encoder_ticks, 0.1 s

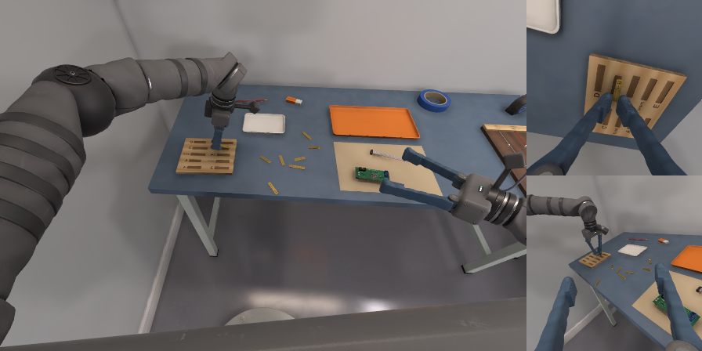R joints -45 46 35 127 137 -48 129, 393 -332 187, 69 70 -18, 69 -71 -14, 124. L joints 88 4 -115 53 -115 95 -73, 648 100 40, 1 25 -97, -100 6 1, 8. Camera 93 -6 617, 58 -5 -81, -8 -100 0
1536,2572,2451,3493,3611,1499,3519,124,3054,2099,738,2648,743,3133,1213,8

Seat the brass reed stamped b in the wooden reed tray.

1536,2572,2451,3492,3611,1498,3519,124,3055,2101,732,2659,734,3119,1198,8
